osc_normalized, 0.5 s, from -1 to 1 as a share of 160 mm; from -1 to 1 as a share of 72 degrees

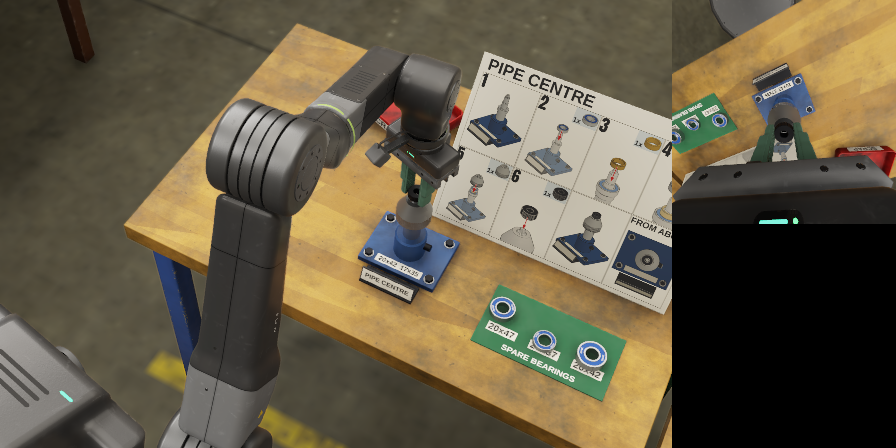R 572 -62 170, 0 0 -100, 38 93 0, 26. Base. Camera -270 -323 1266, 54 25 -81, 44 -90 1

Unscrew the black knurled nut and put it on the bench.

[0.004, -0.004, 0.006, 0.002, -0.003, 0.108, 1.00, 0.000, 0.000, 0.000]
